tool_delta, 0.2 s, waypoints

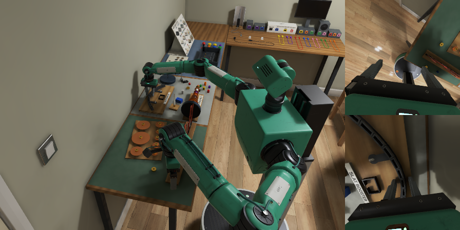R -157 1076 1608, 0 100 0, -97 0 24, 34. L 4 812 661, 0 100 0, -10 0 100, 110. Base. Camera 1116, 0 62 78, 100 -1 0

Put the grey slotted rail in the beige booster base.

R500500499500500500501 L500500500 B500500500
